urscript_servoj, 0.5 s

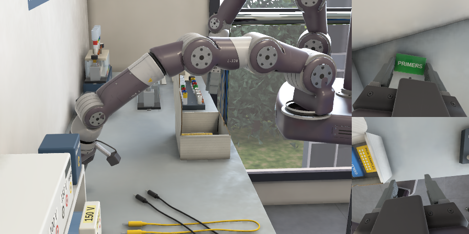R joints 1 9 25 114 21 30 -38, 392 -153 124, 7 17 -98, 34 -93 -14, 65. L joints 33 70 5 48 22 41 -54, 614 489 27, 39 -4 -92, -11 -99 0, 69. Torso joints 663. Base. Camera 42 1476 575, 27 -91 -32, -96 -28 0
servoj([0.0133, 0.1487, 0.4429, 1.9900, 0.3602, 0.5182, -0.6703]) # right
rq_move(79) # right
servoj([0.5839, 1.2143, 0.0871, 0.8342, 0.3765, 0.7240, -0.9408]) # left
rq_move(68) # left
set_torso([0.663])
set_base([0.000, 0.000, 0.0000])

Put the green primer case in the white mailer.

servoj([0.5576, 0.7592, 0.2370, 1.2948, 0.3100, 0.6182, -0.8313]) # left
rq_move(78) # left
set_base([0.000, 0.000, -0.0002])
